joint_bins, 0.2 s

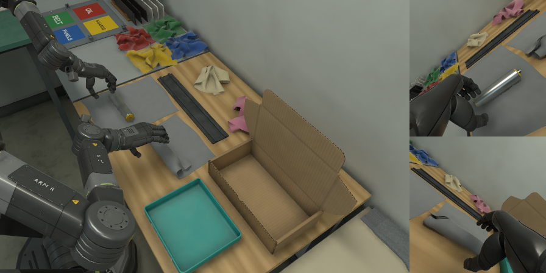R joints 55 52 -94 131 -6 -76 92, 408 -157 80, 34 2 -94, 94 4 35, 79, tips 15 0 124, 21 94 125, 4 94 125, -13 94 122, -28 95 107. L joints 83 50 -116 130 24 -72 100, 381 167 71, 2 0 -100, -100 0 -2, 44, tips 15 -17 124, 21 -76 125, 4 -76 125, -13 -77 121, -27 -79 109. Torso joints 382. Base. Camera 211 -774 841, 36 55 -76, 84 -55 0

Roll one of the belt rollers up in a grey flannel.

118 124 119 131 98 121 137 234 128 126 128 128 130 128 128 130 128 128 131 128 128 129 127 123 148 121 135 114 137 124 116 128 128 128 128 128 128 128 128 128 128 128 128 128 128 128 129 128 128 128
